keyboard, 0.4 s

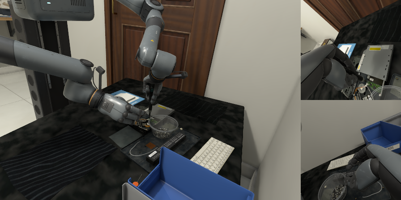R -17 322 555, 72 50 48, 55 -1 -83, 8, tips 16 29 123, 25 64 125, 6 44 75, -13 40 67. L 31 343 714, -7 100 2, 27 4 -96, 8, tips 16 -34 123, 24 -57 124, 6 -59 124, -14 -43 56. Base. Camera 960, 3 44 90, 100 -7 0

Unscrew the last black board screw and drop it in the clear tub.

L> w2 q16 x8 thumb 1 -1 -1 index 1 -1 1
